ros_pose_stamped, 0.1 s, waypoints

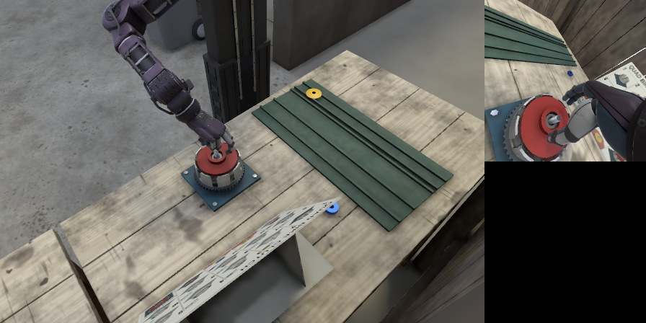R 323 -410 137, 1 -2 -100, 86 51 0, 60, tips 13 3 104, 20 76 105, 5 76 105, -8 33 55, -18 32 50. Base. Camera 842 -694 792, -51 36 -78, 63 78 -5
pose: {position: {x: 0.3229, y: -0.4100, z: 0.1368}, orientation: {x: 0.496, y: 0.868, z: -0.004, w: 0.009}}
gripper: {position: 0.0605}
thumb: {thumb_x: 0.0127, thumb_y: 0.0026, thumb_z: 0.1044}
index: {index_x: 0.0198, index_y: 0.0759, index_z: 0.1054}
middle: {middle_x: 0.0049, middle_y: 0.0756, middle_z: 0.1055}
ring: {ring_x: -0.0084, ring_y: 0.0334, ring_z: 0.0552}
little: {little_x: -0.0180, little_y: 0.0325, little_z: 0.0498}
base: {forward: 0.0000, left: 0.0000, turn_left: 0.000}

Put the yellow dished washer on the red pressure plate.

pose: {position: {x: 0.3278, y: -0.3958, z: 0.1481}, orientation: {x: 0.385, y: 0.923, z: -0.003, w: 0.005}}
gripper: {position: 0.0607}
thumb: {thumb_x: 0.0127, thumb_y: 0.0019, thumb_z: 0.1040}
index: {index_x: 0.0197, index_y: 0.0757, index_z: 0.1054}
middle: {middle_x: 0.0049, middle_y: 0.0754, middle_z: 0.1054}
ring: {ring_x: -0.0084, ring_y: 0.0334, ring_z: 0.0555}
little: {little_x: -0.0177, little_y: 0.0325, little_z: 0.0498}
base: {forward: 0.0000, left: 0.0002, turn_left: 0.000}
